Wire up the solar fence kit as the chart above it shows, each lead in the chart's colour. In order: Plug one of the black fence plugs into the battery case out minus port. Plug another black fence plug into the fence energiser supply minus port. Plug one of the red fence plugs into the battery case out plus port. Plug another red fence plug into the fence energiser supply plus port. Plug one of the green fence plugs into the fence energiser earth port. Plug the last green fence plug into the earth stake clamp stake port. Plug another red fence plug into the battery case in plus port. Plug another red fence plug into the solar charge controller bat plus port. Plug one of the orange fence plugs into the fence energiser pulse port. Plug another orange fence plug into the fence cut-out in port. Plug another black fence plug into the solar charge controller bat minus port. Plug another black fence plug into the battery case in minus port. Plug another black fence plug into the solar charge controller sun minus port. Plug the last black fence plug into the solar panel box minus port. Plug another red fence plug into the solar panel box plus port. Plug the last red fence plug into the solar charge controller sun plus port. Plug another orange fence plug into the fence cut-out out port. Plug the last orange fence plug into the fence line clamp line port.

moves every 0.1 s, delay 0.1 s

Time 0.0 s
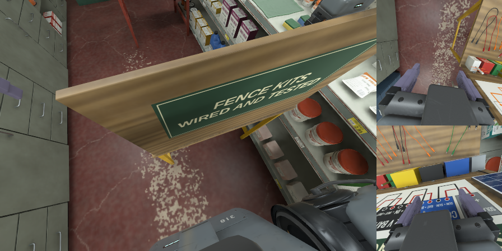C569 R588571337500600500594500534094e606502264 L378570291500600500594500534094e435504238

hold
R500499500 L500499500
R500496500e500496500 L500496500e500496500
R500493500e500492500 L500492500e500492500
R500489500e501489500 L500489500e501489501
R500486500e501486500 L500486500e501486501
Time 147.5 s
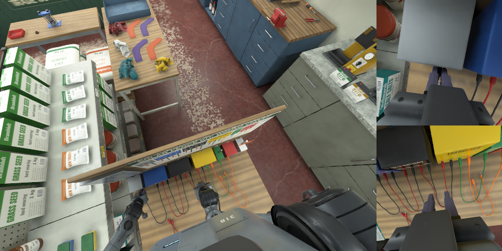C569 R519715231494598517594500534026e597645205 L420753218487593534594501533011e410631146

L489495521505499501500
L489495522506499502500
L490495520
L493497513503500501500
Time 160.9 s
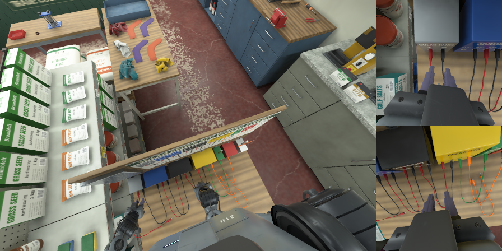C569 R519715232494598517594500534026e597645204 L423743204497592540600500508026e399617139

L527497481500518500500
L527498481500518500500
L526499481499517500500
L527501481499517500500e497500502
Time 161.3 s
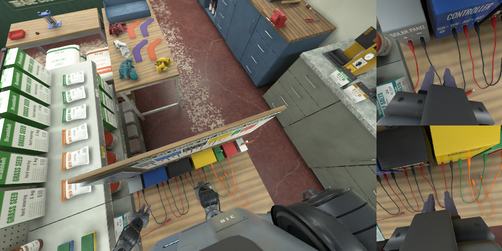C569 R519715232494598517594500534026e597645204 L435741196508592539598500480026e399615138

L527502481499518500500e499502503
L526503481499518500500
L527505480499518500500
L527506480499517500500
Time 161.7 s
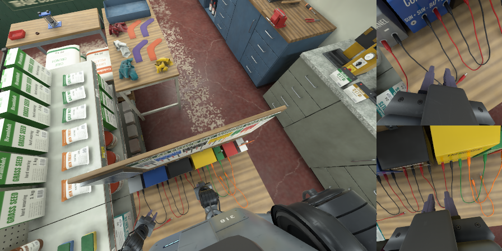C569 R519715232494598517594500534026e597645204 L447743187518593534589500454026e399616138

L526507480499517500500
L526507480500518500500
L525507481500517501500
L523507482499515501500
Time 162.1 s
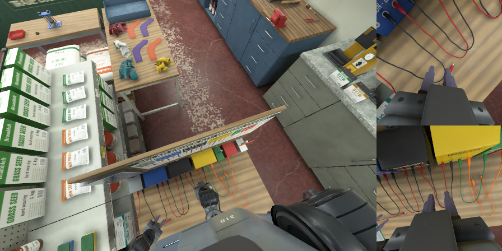C569 R519715232494598517594500534026e597645204 L460746177526593526571500430026e402620138

L517505487499511500500
L510504492500507500500
L506502495500504500500
L504501498499502500500
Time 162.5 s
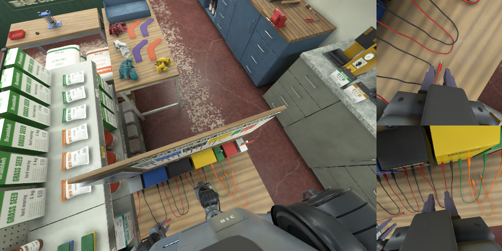C569 R519715232494598517594500534026e597645204 L466748173529593523562500422026e404622139

L501500499
L500500500500501500500
L500500499
hold
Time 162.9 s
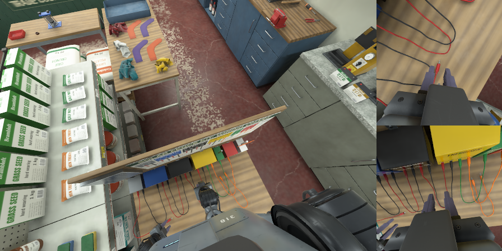C569 R519715232494598517594500534026e597645204 L466748172529593522561499420026e404622139

hold
L500512499500503500491
L500524498500507500500
L501524499500505500500
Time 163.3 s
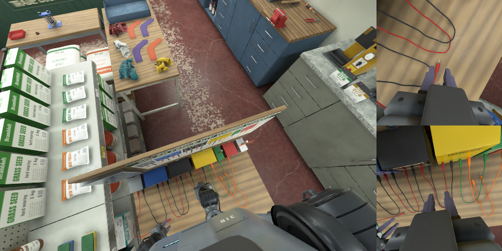C569 R519715232494598517594500534026e597645204 L466753172530593520556500417026e407625141

L500519499500502500500
L499517499
L500517500
L500517500
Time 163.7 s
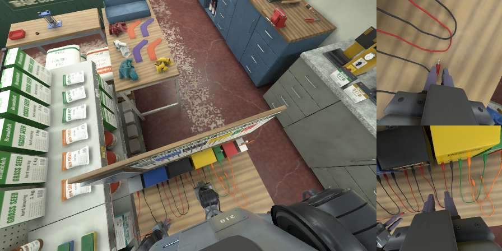C569 R519715232494598517594500534026e597645204 L466762171531593520555500416017e411630143

L500514500
L499508500
hold
hold
